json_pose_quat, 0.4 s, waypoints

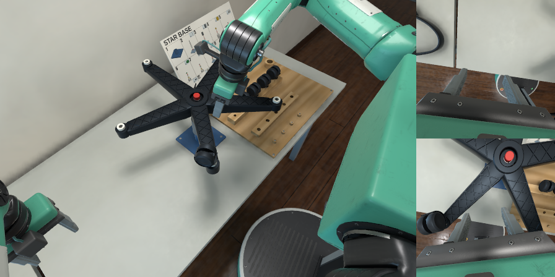R 475 -67 329, 21 1 -98, 15 -99 2, 61. L 576 421 338, 0 -1 -100, -20 -98 1, 72. Base. Camera 243 350 843, 32 -47 -82, -85 -52 -3
{"right": {"position": [0.475, -0.067, 0.329], "rotation": [0.003, 0.991, 0.078, 0.104], "gripper": 0.061}, "left": {"position": [0.576, 0.421, 0.338], "rotation": [0.003, 0.995, -0.103, 0.001], "gripper": 0.072}, "base": [0.000, 0.000, 0.000]}

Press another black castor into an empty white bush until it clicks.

{"right": {"position": [0.504, -0.208, 0.303], "rotation": [0.011, 0.988, 0.018, 0.153]}, "left": {"position": [0.576, 0.420, 0.338]}}
